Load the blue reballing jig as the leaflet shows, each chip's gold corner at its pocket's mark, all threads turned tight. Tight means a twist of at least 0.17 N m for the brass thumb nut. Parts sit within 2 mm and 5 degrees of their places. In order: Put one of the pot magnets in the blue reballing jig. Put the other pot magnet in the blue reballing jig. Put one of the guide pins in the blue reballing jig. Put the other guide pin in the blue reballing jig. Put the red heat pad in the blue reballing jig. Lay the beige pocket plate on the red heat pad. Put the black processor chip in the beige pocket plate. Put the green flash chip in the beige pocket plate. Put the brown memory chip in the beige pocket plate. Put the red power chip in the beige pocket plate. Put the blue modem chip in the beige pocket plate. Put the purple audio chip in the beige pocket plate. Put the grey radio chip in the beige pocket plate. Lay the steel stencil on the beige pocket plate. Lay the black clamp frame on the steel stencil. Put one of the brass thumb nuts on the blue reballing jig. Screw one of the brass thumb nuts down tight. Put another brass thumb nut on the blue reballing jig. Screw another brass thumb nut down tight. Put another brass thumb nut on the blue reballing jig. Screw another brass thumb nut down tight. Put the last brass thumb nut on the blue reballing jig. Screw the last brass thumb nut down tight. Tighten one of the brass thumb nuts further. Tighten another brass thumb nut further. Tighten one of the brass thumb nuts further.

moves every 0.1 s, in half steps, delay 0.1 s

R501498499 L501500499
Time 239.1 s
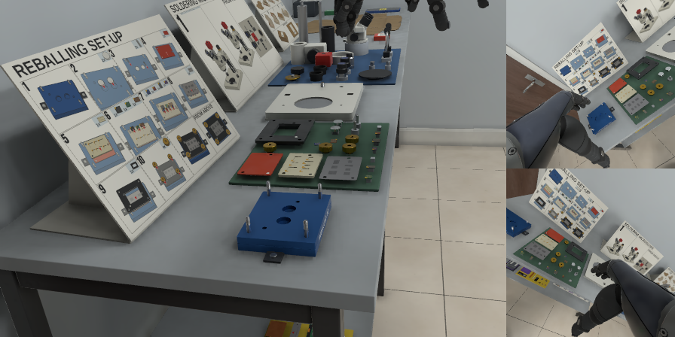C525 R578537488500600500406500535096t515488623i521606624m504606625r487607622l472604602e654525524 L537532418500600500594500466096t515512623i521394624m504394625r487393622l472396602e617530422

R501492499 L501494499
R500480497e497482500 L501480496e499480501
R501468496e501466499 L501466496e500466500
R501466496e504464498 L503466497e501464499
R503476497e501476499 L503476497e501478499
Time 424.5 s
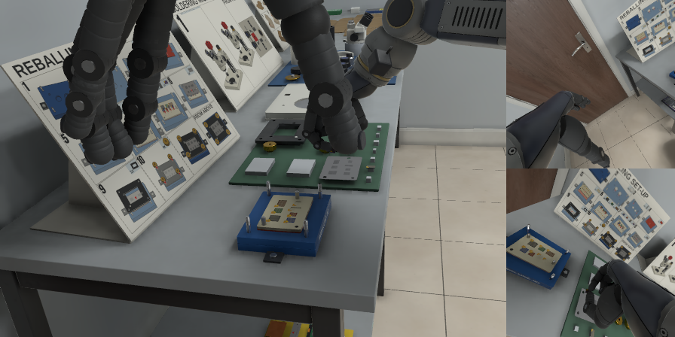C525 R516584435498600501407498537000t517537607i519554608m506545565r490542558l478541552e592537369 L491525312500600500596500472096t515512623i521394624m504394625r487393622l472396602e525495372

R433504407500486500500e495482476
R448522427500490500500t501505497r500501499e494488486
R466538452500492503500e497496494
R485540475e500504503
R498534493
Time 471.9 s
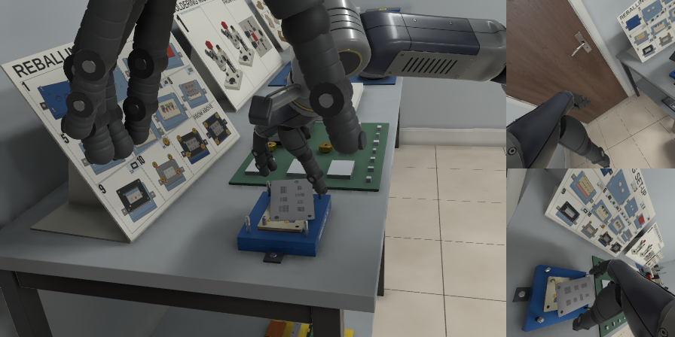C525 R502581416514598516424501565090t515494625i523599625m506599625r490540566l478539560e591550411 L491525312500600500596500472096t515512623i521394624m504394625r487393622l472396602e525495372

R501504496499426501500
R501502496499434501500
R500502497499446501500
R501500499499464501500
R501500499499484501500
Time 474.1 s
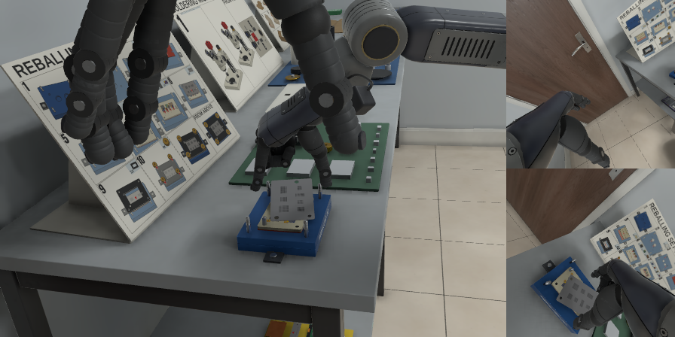C525 R501583415501598519400500506051t515502624i515592627m506544574r490540566l478539560e602550414 L491525312500600500596500472096t515512623i521394624m504394625r487393622l472396602e525495372

R503508500t500505493i500493490
R501508501t500503494i500491486
R501508501t500503494i500497492
R501508501t500504494i500499495
R501508501t500509496i500494500m500500499r500500499l501500499
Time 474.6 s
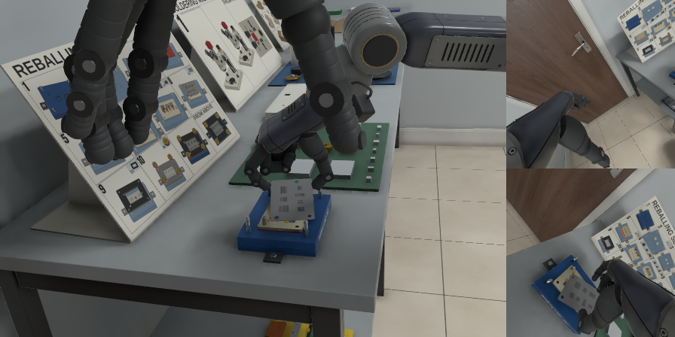C525 R501586415501598519400500506039t516510616i515583615m506544574r490540566l478539560e603550414 L491525312500600500596500472096t515512623i521394624m504394625r487393622l472396602e525495372

R501508501t500502496i500498496m500499500r500501500l501500500
R503508500t500506499i500495499m500500499r500501499l500500499
R503508500t500497500i500503500m500500501r500500501l500500501
R501506501t500498499i500502499
Ri500503499
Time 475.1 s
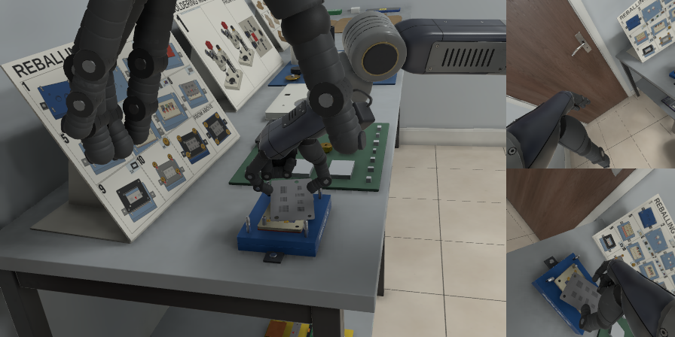C525 R501588416501598519400500506032t516515612i515579613m506544574r490540566l479539559e603550414 L491525312500600500596500472096t515512623i521394624m504394625r487393622l472396602e525495372

hold
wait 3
R503498497
hold
hold
hold
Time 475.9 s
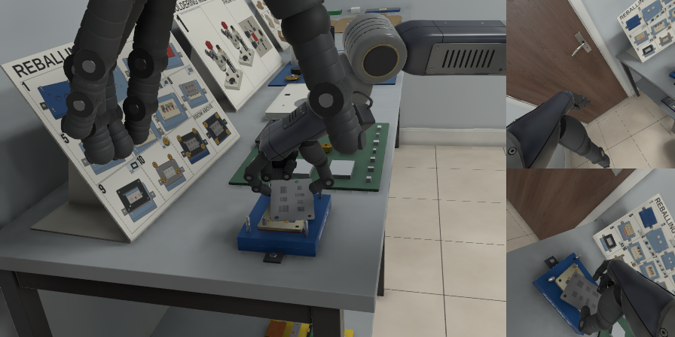C525 R501588416501598519400500506035t516513610i515581612m506544575r490540566l479539560e603550414 L491525312500600500596500472096t515512623i521394624m504394625r487393622l472396602e525495372

R504502501
R506506503500498503500
R503508503
R501508501
R501508501
R501506501
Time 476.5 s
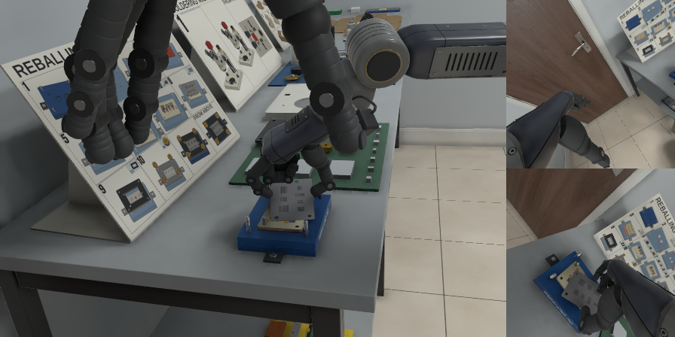C525 R502590416500598519400499505035t516513610i515581612m506544575r490540566l479539560e605550414 L491525312500600500596500472096t515512623i521394624m504394625r487393622l472396602e525495372

R500504500
R500504500
hold
hold
hold
